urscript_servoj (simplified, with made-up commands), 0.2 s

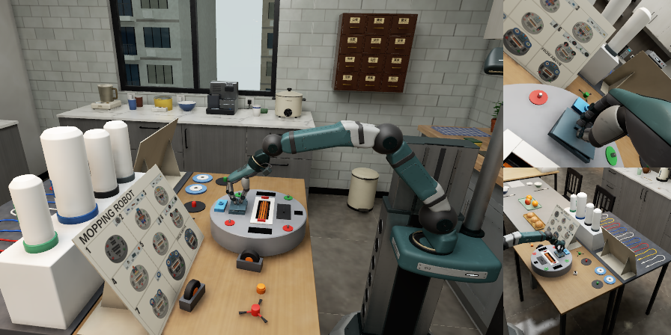R joints 85 33 70 40 2, 135 -681 972, 2 -1 -100, 5 -100 1, 1, tips 14 38 124, 24 52 126, 7 55 125. Torso joints 473. Base. Camera 1104 -439 1495, -91 -18 -37, -21 98 2
servoj([1.4851, 0.5731, 1.2230, 0.6906, 0.0385])
rq_move(253)
set_thumb([0.014, 0.038, 0.124])
set_index([0.024, 0.052, 0.126])
set_middle([0.007, 0.055, 0.125])
set_torso([0.473])
set_base([0.000, 0.000, 0.0000])

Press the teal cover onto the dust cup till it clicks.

servoj([1.4817, 0.5673, 1.2373, 0.6845, 0.0375])
rq_move(255)
set_thumb([0.016, 0.053, 0.119])
set_index([0.022, 0.044, 0.122])
set_middle([0.006, 0.049, 0.122])
set_base([0.000, 0.000, -0.0001])
